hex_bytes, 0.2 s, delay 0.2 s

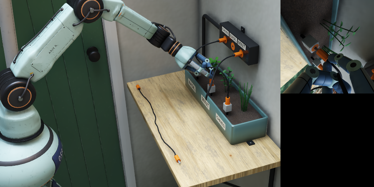R 198 816 1371, 74 54 -40, 48 -84 -26, 17, tips 0 28 101, 9 5 149, -9 5 149. Camera 985, -5 54 84, 100 8 0

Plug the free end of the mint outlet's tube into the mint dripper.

7FF6F585B800800800EBC800800800800800800800800800
